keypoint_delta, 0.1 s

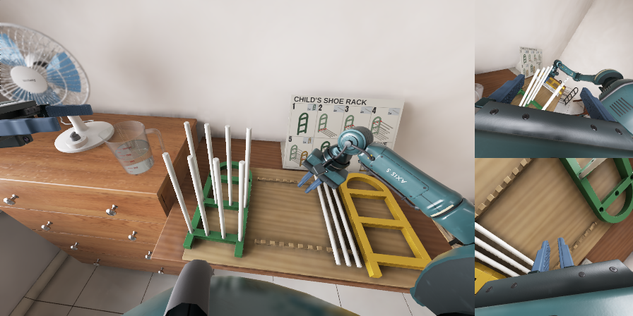R 215 471 384, -33 94 8, -73 -31 60, 17. L -301 172 301, 97 7 24, 25 -29 -92, 110. Base. Camera 582, 0 67 74, 100 0 0

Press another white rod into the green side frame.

R518504500533504523525507513 L500500500
